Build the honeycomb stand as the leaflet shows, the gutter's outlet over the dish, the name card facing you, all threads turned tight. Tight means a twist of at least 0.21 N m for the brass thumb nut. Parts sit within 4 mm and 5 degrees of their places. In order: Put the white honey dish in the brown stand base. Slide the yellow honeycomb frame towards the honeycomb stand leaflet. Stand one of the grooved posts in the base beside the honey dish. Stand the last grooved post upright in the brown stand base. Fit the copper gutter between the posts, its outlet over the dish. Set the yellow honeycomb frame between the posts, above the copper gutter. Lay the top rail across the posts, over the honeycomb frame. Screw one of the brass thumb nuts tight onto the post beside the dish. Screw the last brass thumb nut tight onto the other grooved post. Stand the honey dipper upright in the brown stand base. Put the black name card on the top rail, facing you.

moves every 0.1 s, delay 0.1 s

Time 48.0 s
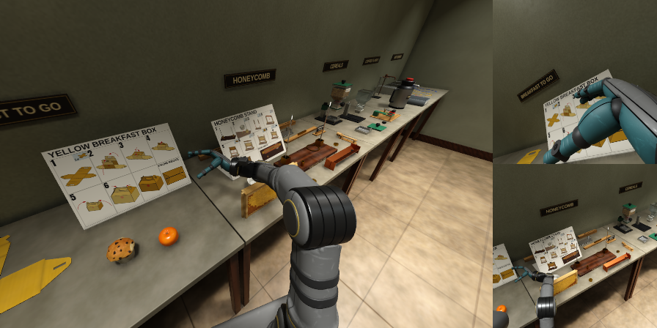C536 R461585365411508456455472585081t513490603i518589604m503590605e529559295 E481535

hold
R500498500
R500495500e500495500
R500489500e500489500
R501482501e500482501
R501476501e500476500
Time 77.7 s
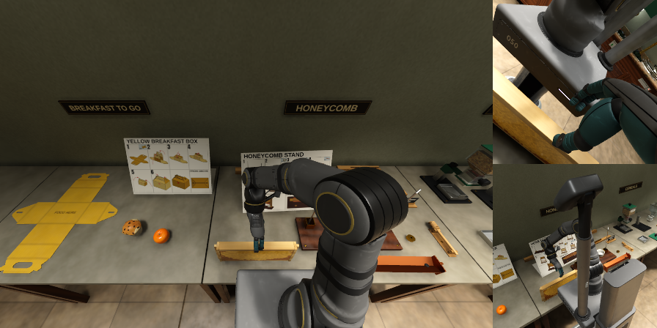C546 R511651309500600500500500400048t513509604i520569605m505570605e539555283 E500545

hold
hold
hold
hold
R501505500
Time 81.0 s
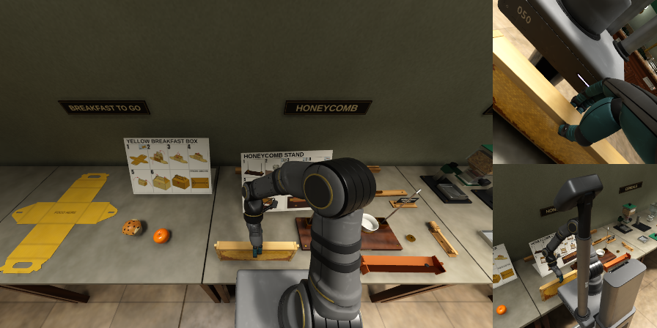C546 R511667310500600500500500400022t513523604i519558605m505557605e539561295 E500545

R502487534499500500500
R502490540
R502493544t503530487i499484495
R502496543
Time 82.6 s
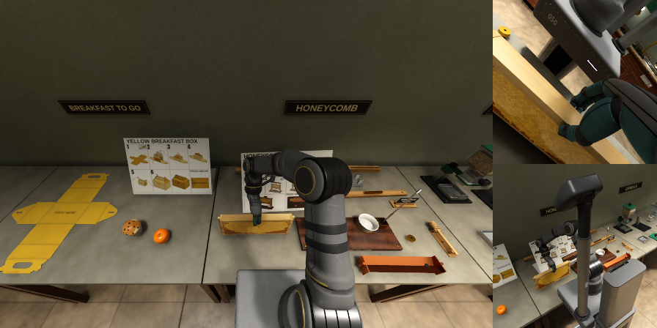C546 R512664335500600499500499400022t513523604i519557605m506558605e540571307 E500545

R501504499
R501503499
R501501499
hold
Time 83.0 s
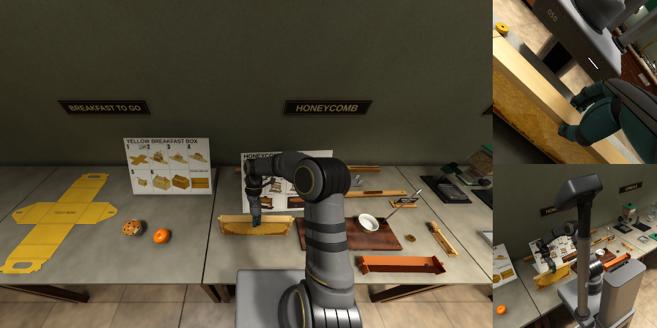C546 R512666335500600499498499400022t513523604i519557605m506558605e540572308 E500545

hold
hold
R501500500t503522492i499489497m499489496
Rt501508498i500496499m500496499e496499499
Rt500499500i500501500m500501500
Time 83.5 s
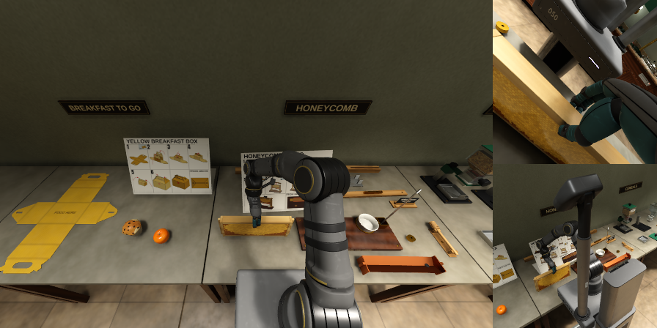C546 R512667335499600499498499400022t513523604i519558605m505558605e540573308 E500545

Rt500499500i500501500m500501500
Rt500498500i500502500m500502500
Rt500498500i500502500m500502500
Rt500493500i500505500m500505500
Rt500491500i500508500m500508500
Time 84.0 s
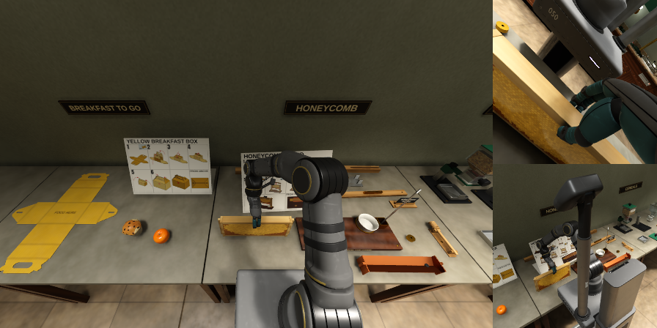C546 R512667335499600499498499400028t513520604i520561605m505561605e539572308 E500545

Rt500493500i500506500m500506500
Ri500502500m500502500
R500499500
R500496500
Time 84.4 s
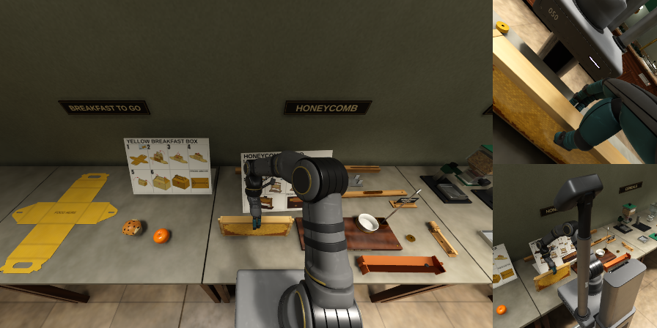C546 R512667335499600499498499400042t513512604i520567605m506567605e539572308 E500545

R500491500
R501484501500501500500
R501477503500502501500t500499500i500501500m500501500
R501471508501505501500
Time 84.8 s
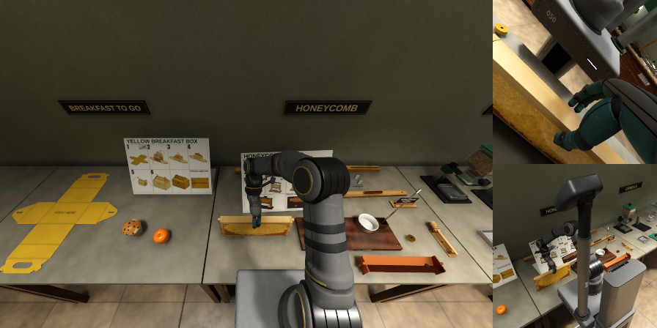C546 R512664335499600499498499400042t513512604i520567605m505567605e539571307 E500545

R501468513502508502500
R501468521503513503500
R501471527503517504500
R501473533504521505500
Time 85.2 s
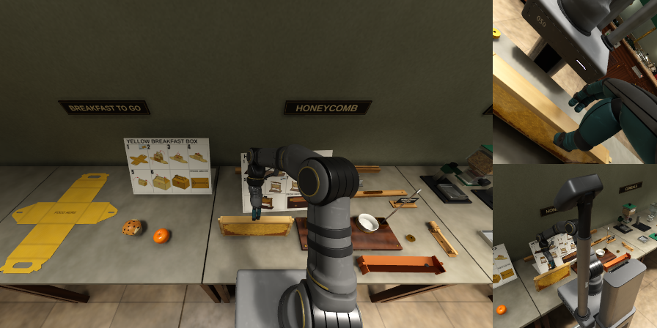C546 R512655339497600501488501401043t513511604i520567605m506568605e541568304 E500545

R501475537504523506500
R501476539504525506500
R501477540504525506500
R501477540505526506500
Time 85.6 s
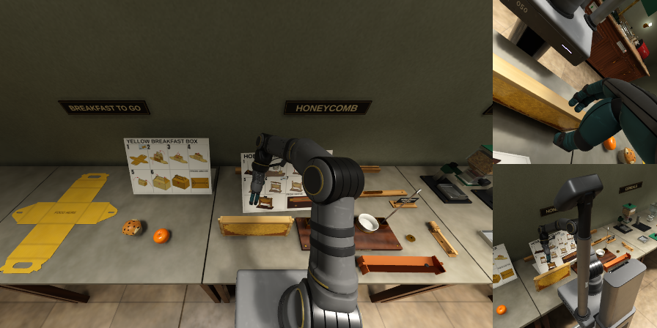C546 R512647351492600507464503407043t513511604i520567605m506568605e543569304 E500545

R501477540505526506500
R500477540505526506500
R500477540505526506500
R500477540505525506500
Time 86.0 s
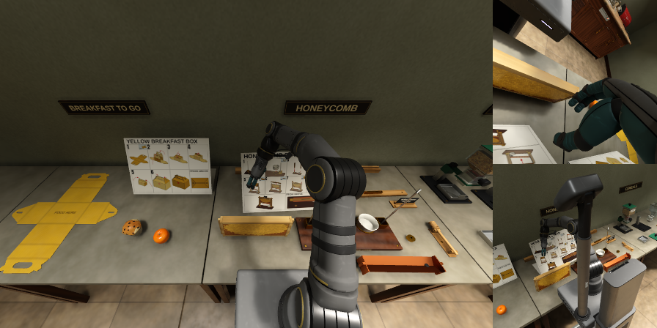C546 R511640364489598514439505421043t513511604i520567605m506568605e546570306 E500545

R500477540505525506500
R500477540505525507500
R501477540505526507500
R501477540505526506500
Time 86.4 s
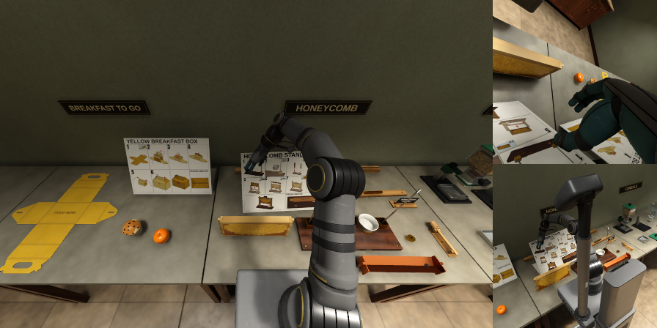C546 R511633376488597522420504440043t513511604i520567605m506568605e547572308 E500545

R500477540505526506500
R499477539505526506500
R499478537506526506500
R500480532506526505500
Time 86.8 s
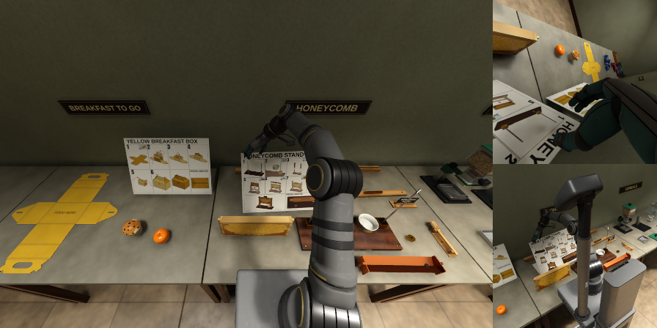C546 R511626389490595530406501465043t513511604i520567605m506568605e547574309 E500545

R500482526506526503500
R499486518506525501500
R498490511506525499500
R498493505506525498500
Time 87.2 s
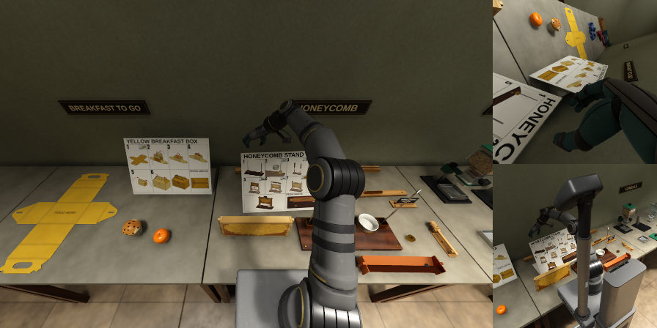C546 R511620397496592538400499493043t513511604i520567605m506568605e547572307 E500545

R498495501506526497500
R499495498506526497500
R498496497506526496500
R499496496506526496500
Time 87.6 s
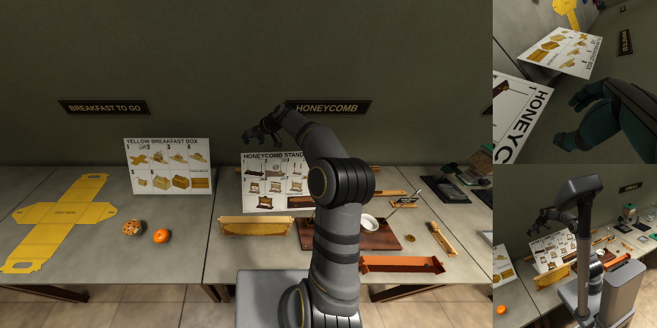C546 R511619398511590543402502521043t513511604i520567605m506568605e544565300 E500545

R498497496506526496500
R498497497506526496500
R498497497506526496500
R498496498506526496500
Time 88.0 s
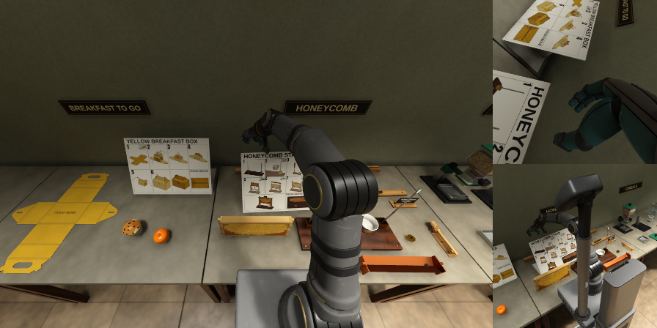C546 R511618397525587543410504544043t513511604i520567605m506568605e538560292 E500545

R498496498506525496500
R498496498507525496500
R498496498507526496500
R498496498506526497500
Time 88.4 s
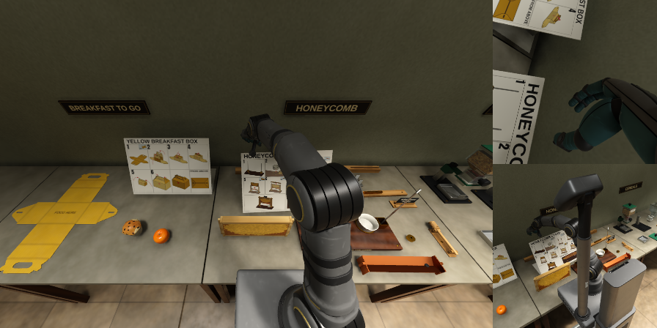C546 R511617396542582539429504570043t513511604i520567605m506568605e530559288 E500545

R498495499506526497500e461509492
R498495499507526496500e461513494
R498496499507526496500e461516497
R498495499507526496500
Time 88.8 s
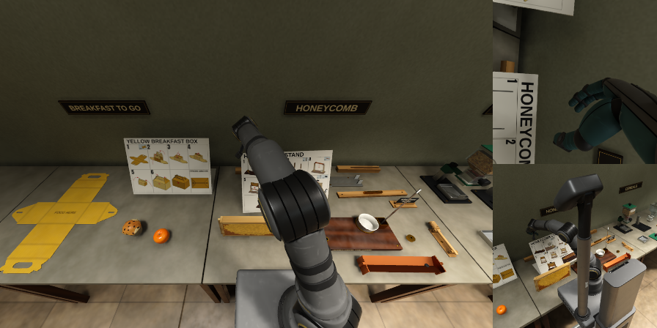C546 R510616395555578530451502587043t513511604i520567605m506568605e519561286 E500545

R499495499506525496500
R499496499505519497500
hold
hold
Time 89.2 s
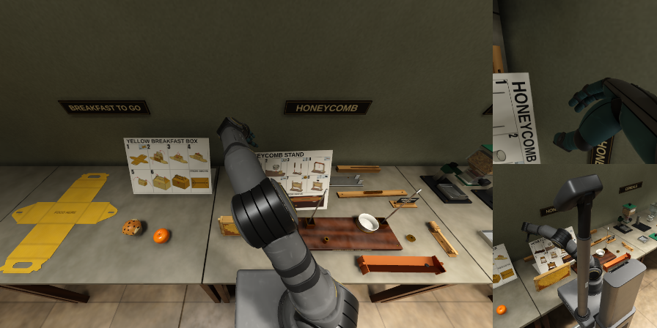C546 R510615395564574520474497596043t513511604i520567605m506568605e509566286 E500545

hold
hold
hold
R501499500501507499500
R501499500503515498500
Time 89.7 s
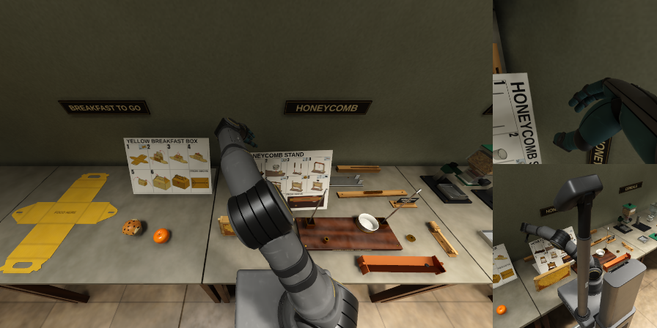C546 R510615395565574519476497597043t513511604i520567605m506568605e508567286 E500545

R500498500504519497500
R499498500504519497500
R500498499503515498500
R501499499503511499500
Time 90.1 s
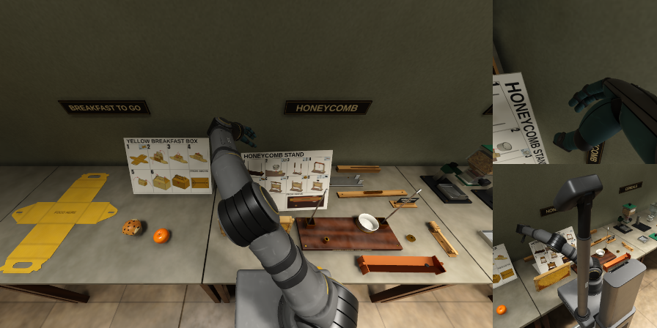C546 R510614394570571509494493600043t513511604i520567605m506568605e503572289 E500545

hold
R501499500501503499500
hold
hold
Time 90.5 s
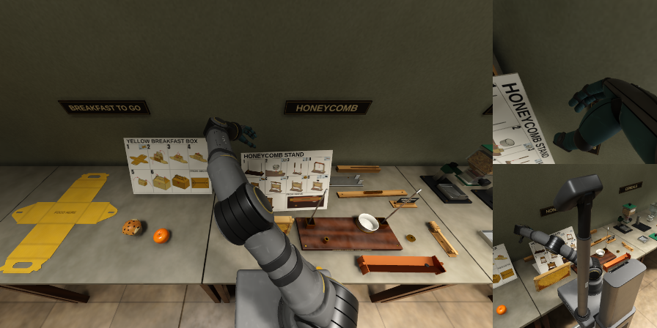C546 R510614394571570505502491600043t513511604i520567605m506568605e501575290 E500545

hold
hold
B504501500
B516502500
B532504500
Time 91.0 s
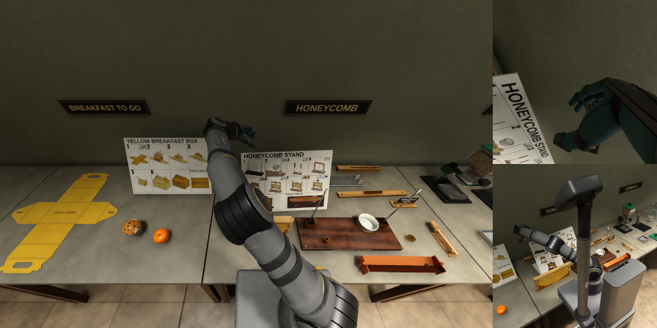C546 R510614394571570505502491600043t513511604i520567605m506568605e501575291 E500545

B545506500
B550507499
R501500501 B547507499
B536505500
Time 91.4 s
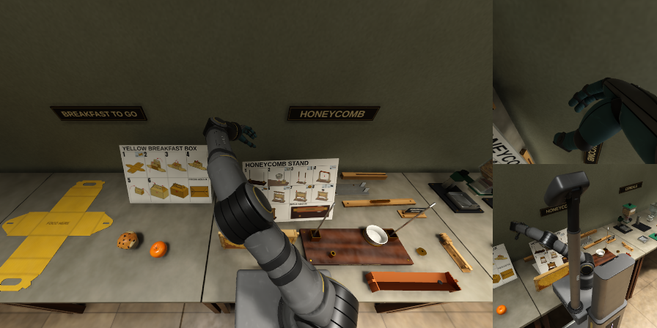C546 R510614394571570505502491600043t513511604i520567605m506568605e501575290 E500545

B519503500
hold
hold
hold
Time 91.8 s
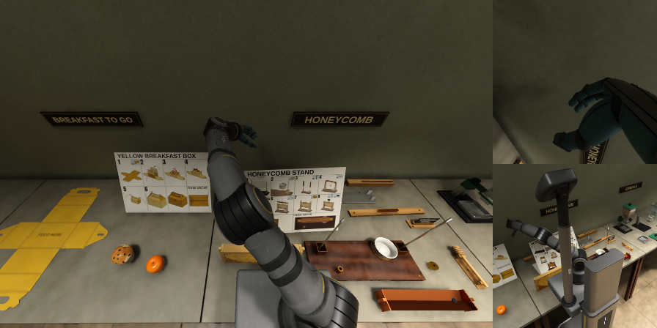C546 R510614393571570505502492600043t513511604i520567605m506568605e501575289 E500545

hold
hold
hold
R501506502
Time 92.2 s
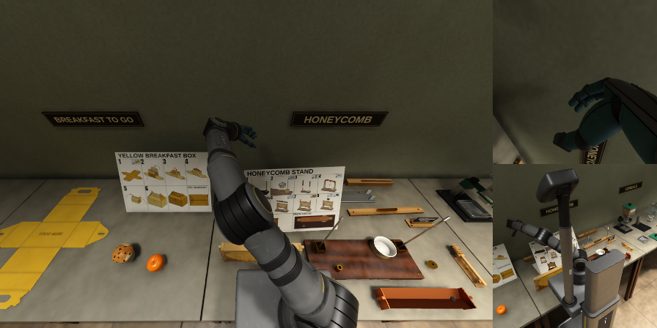C546 R510614394571570505502491600043t513511604i520567605m506568605e501575290 E500545

R500515504
R499530508
R498542510
R498553513
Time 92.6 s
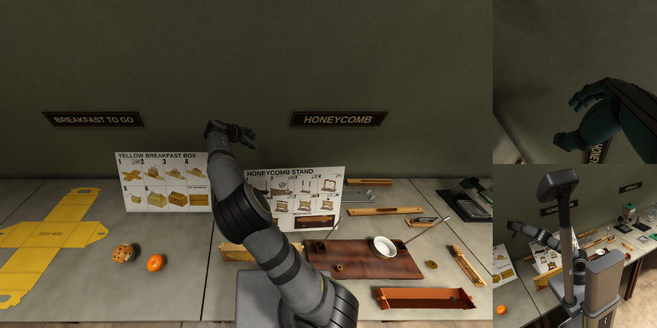C546 R510616395571570505502491600043t513511604i520567605m506568605e500577292 E500545

R498559513500499501500
R499561512
R500562509
R501561506
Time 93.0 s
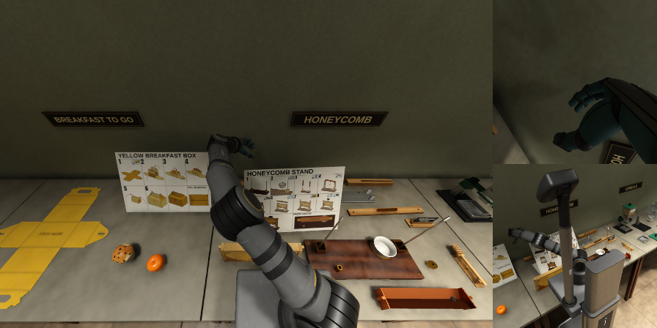C546 R509635399571570505501491600043t513511604i520567605m506568605e497585296 E500545

R501560505
R501558503
R501556502
R501554501
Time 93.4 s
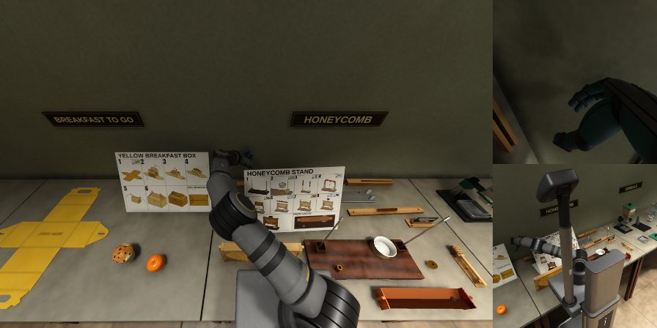C546 R508654401571570505501491600043t513511604i520567605m506568605e495595300 E500545

R501553501
R501550500
R501546500
R501537500
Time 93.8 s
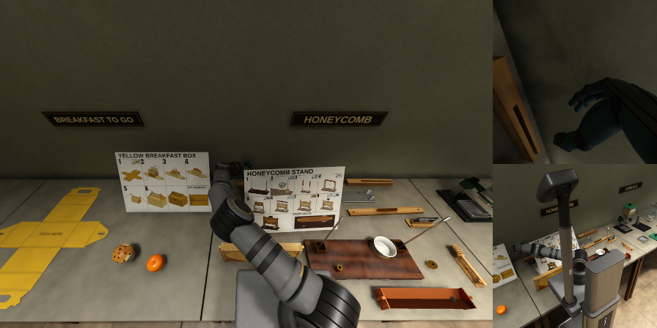C546 R508671401571570505501491600043t513511604i520567605m506568605e494606303 E500545

R501528500
R502517500
hold
hold
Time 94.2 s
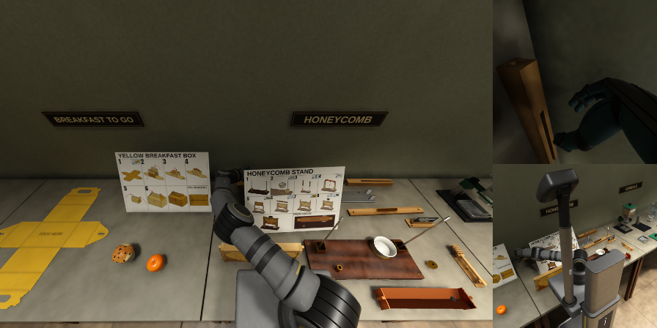C546 R508681401571570505501491600043t513511604i520567605m506568605e494613304 E500545

hold
hold
R501505500
R501511500
R502520499
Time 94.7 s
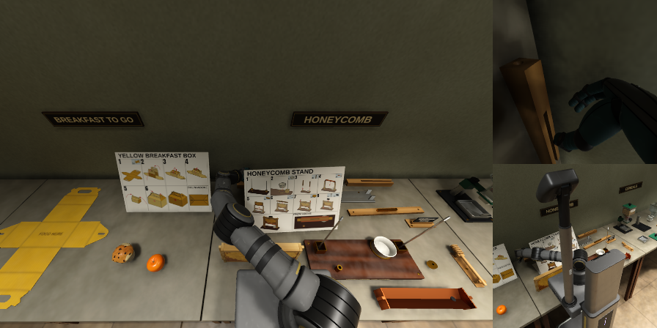C546 R508682401571571505501491600043t513511604i520567605m506568605e494613304 E500545

R503526499
R507528500500501500500
R511525501t500503500i500497500m500497500
R512519501t500505500i500498500
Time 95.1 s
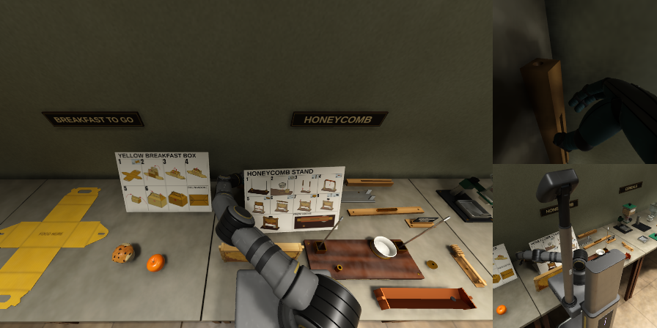C546 R509688401571571505501491600043t513511604i520567605m506568605e495619305 E500545

R510512500t501516498i500493499m500492498
R507506500t500502500i500499500m500498500
Rt501511498i500493499m500493498
R503501500t500494501i500501500m500502501
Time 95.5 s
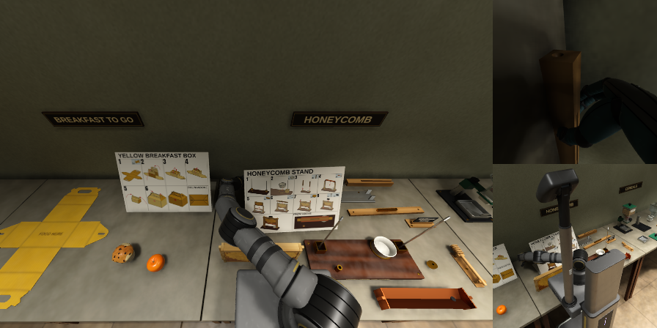C546 R512694401571571505502491600030t513520604i520563605m506562605e496622306 E500545

Rt500499501i500498501m500501501
Rt500503500i500498500m500498500
Rt501520495i499490498m499490497
Rt503533487i498483495m499482494
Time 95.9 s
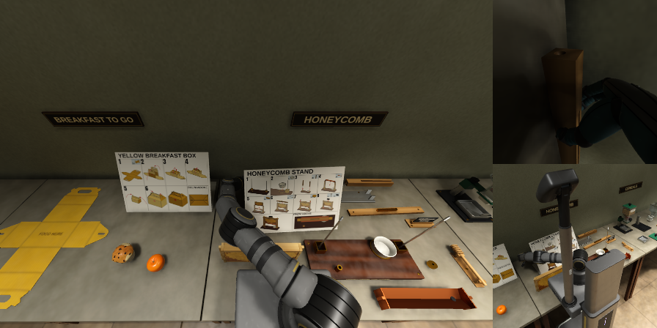C546 R512695401571571505502491600030t513519604i520561606m506563605e496622306 E500545

Rt504535484i498481494m499482493
Ri498481494m499481493
Rt504534484
Rm500482493
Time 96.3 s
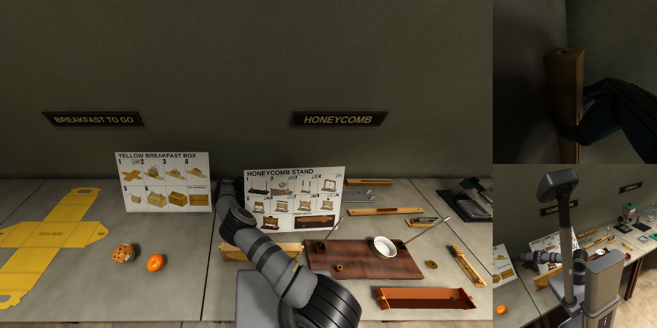C546 R513695401571571505502491600024t513523604i519559605m505560605e496622306 E500545

hold
hold
R500496500
R499492500
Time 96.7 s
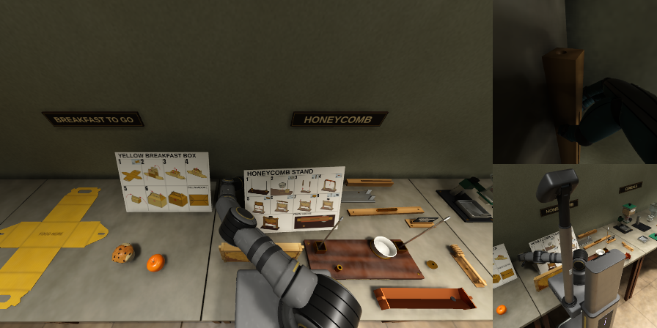C546 R512695401571571505502491600024t513523604i519559605m506559605e496622306 E500545

R497485500
R495477500
R493468500
R492461500
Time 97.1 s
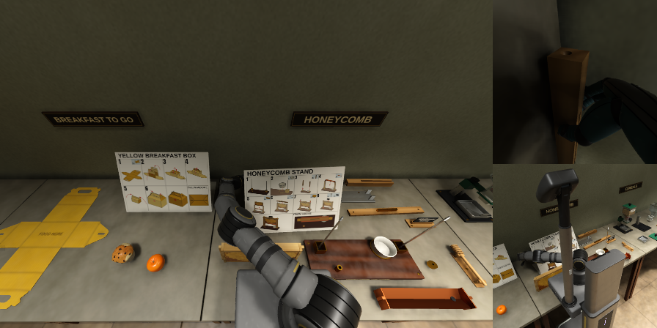C546 R512691401571571505502491600024t513523604i519559605m506559605e496619306 E500545

R493454500t503533484m499483493
R494448500
R496443500
R498439500
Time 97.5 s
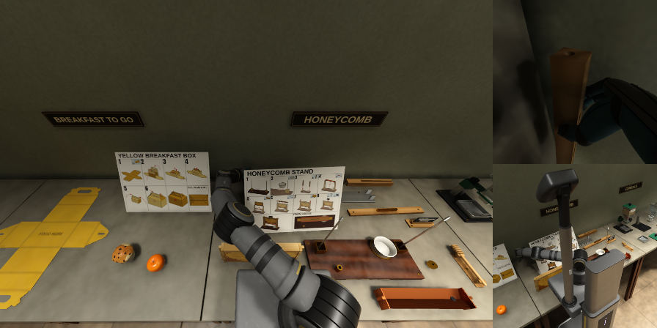C546 R509678401571571505502491600024t513523604i519559605m506560605e494610304 E500545

R500436499
R501435498
R501434497
R501435496
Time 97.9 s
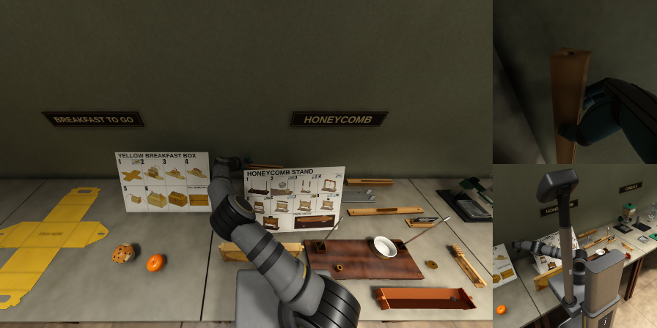C546 R508659401571571505502491600024t513523604i519559605m506560605e495598301 E500545

R502435494
R501435491
R501435489
R501437486
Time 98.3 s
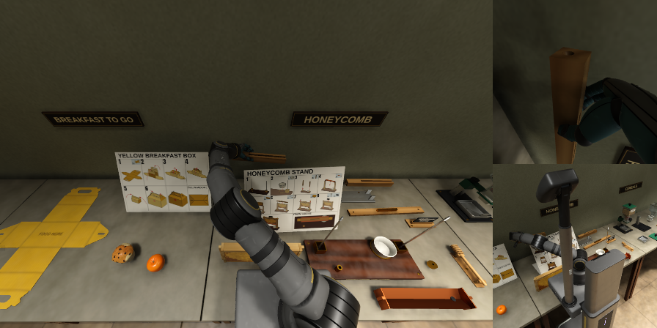C546 R508639399570571505502491600024t513523604i519559605m506560605e497587297 E500545

R502439485
R502444484
R502454487
R502466490t503532485i499483495
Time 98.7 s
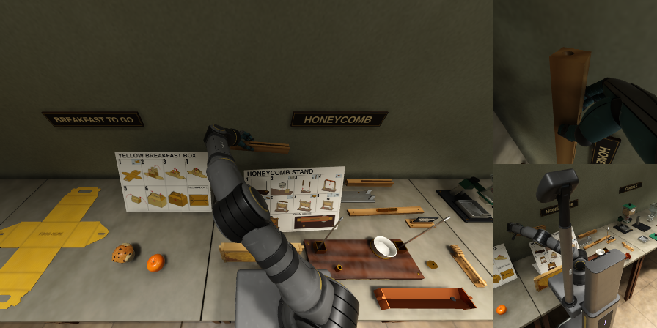C546 R508620395571571505502491600024t513523604i519559605m506560605e500577292 E500545

R501480494
hold
hold
hold
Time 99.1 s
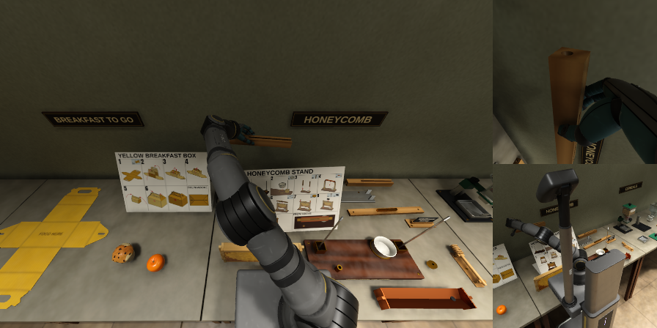C546 R508611392571571505502491600024t513523604i520559605m506560605e502574290 E500545

hold
B499500500
Rt503531486 B494497500
Ri498484495 B485491500
B474485500
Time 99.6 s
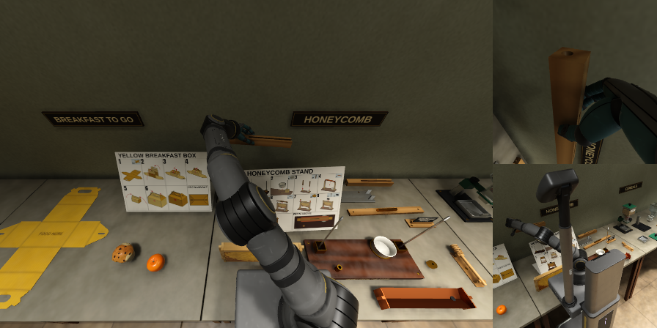C546 R508611392571571505502491600024t513523604i520559605m506560605e503574289 E500545

B464479500
B455474501
B449470501
B444468501
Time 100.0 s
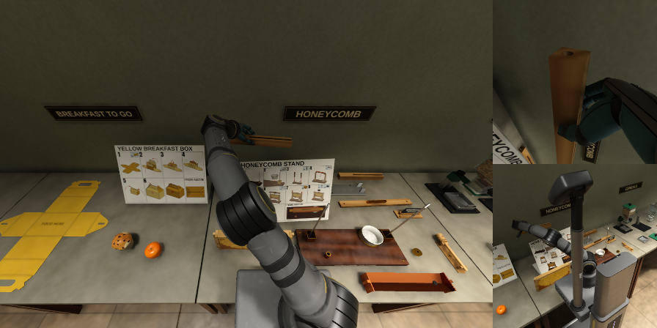C546 R509611392571571505502491600024t513523604i521559605m506560605e503573289 E500545

B442466500
B442466500
B444468501
B449471501
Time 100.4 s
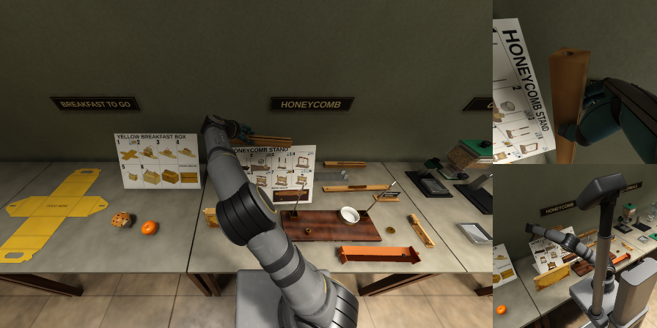C546 R508611392571571505502491600024t513523604i521559605m506560605e502574290 E500545

B455474501
B464479500
R501500502 B474484500
B485491500
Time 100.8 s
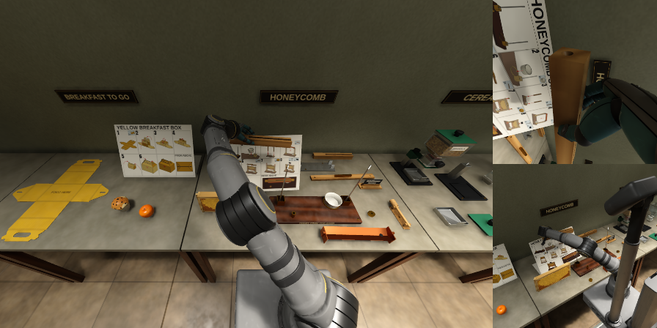C546 R508611392571571505502491600024t513523604i521559605m506560605e502574290 E500545

hold
hold
hold
hold
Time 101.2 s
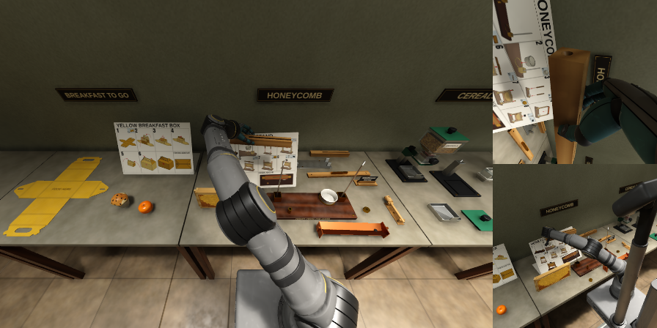C546 R508611393571571505502491600024t513523604i521559605m506560605e502574290 E500545

hold
R498499495
R495500490
R489500480500500499500
